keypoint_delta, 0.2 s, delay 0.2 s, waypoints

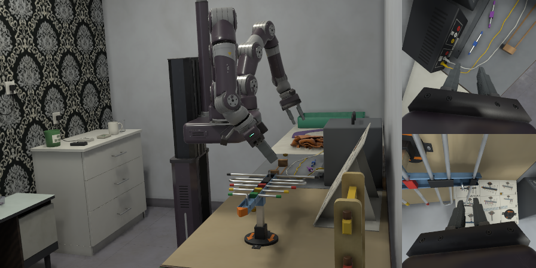R 204 316 1462, 59 81 6, 2 -10 100, 22. L 463 324 2318, 34 91 -24, -94 35 -2, 40. Base. Camera 535, -1 16 99, 100 6 0

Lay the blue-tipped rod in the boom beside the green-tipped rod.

R527502545501503524488497533 L483501510513502519509493501 B500500500
